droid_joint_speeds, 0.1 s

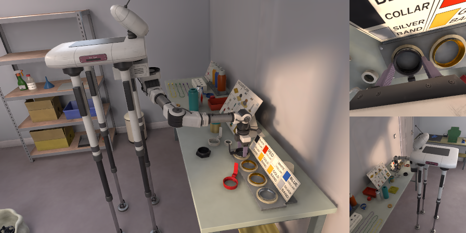R joints 77 80 -94 80 81 -84 4, 714 -347 841, 1 0 -100, 1 -100 0, 70. Torso joints 687. Base. Camera 257 -1408 1669, 7 88 -46, 99 -12 -8

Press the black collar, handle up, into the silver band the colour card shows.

[-0.02, -0.05, -0.02, -0.04, -0.04, 0.03, -0.02, 0.45, -0.001, 0.000, 0.000, 0.00]
